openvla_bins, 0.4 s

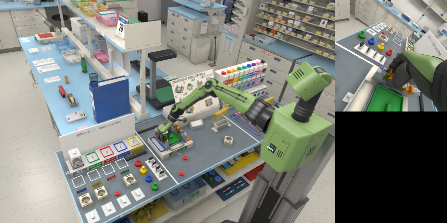R -19 183 1613, -3 82 56, -85 28 -45, 20, tips 15 29 124, 24 63 125, 6 64 125, -10 43 56. Base. Camera 1209, 5 -81 -58

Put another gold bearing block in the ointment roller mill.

128 133 132 128 128 128 12 128 128 128 128 128 128 128 128 128 128 128 128 128 128 128
